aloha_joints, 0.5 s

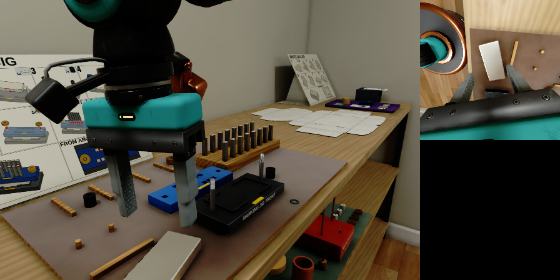R joints -12 -12 113 -2 83 87, 507 89 101, -5 -5 -100, 96 27 -6, 66. Camera 288 272 258, 60 -75 -28, -79 -62 -1
[-0.214, -0.211, 1.966, -0.035, 1.445, 1.515, 0.60]

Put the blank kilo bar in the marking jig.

[-0.184, -0.214, 2.049, -0.013, 1.320, 1.473, 0.60]
